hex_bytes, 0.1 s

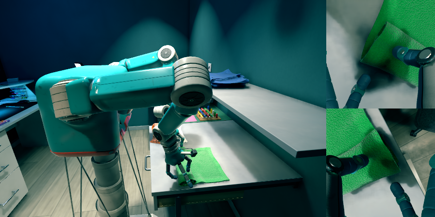R 60 496 585, 31 95 2, -90 30 -33, 44, tips 0 -29 123, 90 0 114, 0 28 123, -92 0 112. L 52 496 797, 31 95 1, 93 -30 -23, 45, tips 0 29 123, 95 0 110, 0 -29 123, -93 0 111. Base. Camera 1298, -1 33 94, 100 3 0

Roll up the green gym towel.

7F67FF844800800800A468008008008008008008008008008008008007FE8068497F87FD817A3B800800800800800800800800800800800800800800800
